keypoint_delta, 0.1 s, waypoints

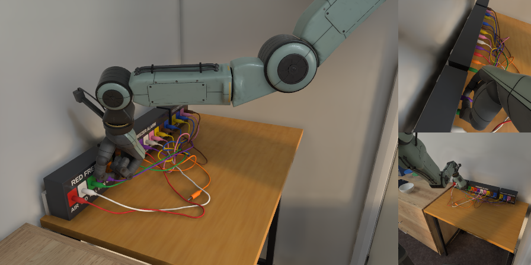R -229 450 703, -45 86 -25, 45 46 76, 0, tips 19 45 128, 24 67 131, 8 54 76, -13 52 68. Camera 494, 0 41 91, 100 0 0

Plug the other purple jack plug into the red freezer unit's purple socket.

R498499502499500500499500500t505511493i502490492m500499505r500499504
